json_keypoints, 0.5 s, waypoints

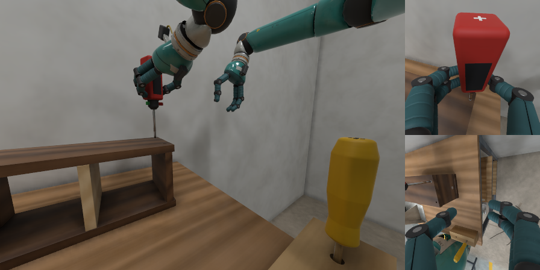R 528 -389 263, 2 41 -91, -2 -91 -42, 54, tips 0 -36 145, 12 35 147, -12 35 147. L 566 -157 286, 87 20 -45, 24 -97 3, 35, tips 0 27 145, 12 -25 145, -12 -24 145. Base. Camera 173 -52 216, 82 -56 -14, -57 -83 0
{"right": {"points": [525.6, -439.0, 371.8, 529.0, -355.7, 278.0, 527.5, -422.9, 247.3], "thumb": [0.0, -36.1, 145.2], "index": [11.5, 35.0, 146.5], "middle": [-11.5, 34.8, 146.6]}, "left": {"points": [461.7, -180.8, 339.6, 572.8, -183.8, 286.5, 559.8, -130.2, 284.9], "thumb": [0.0, 27.4, 145.1], "index": [11.5, -25.4, 144.6], "middle": [-11.5, -24.5, 144.6]}, "base": [0.0, 0.0, 0.000]}

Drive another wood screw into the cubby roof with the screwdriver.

{"right": {"points": [528.0, -439.7, 370.5, 531.3, -356.2, 276.7, 529.6, -423.6, 245.9], "thumb": [0.0, -36.4, 145.2], "index": [11.5, 35.6, 146.7], "middle": [-11.5, 35.2, 146.7]}, "left": {"points": [463.4, -179.7, 320.0, 571.1, -177.7, 263.3, 562.7, -138.4, 262.9], "thumb": [0.0, -10.9, 125.5], "index": [11.5, 1.7, 135.4], "middle": [-11.5, 2.1, 135.4]}}
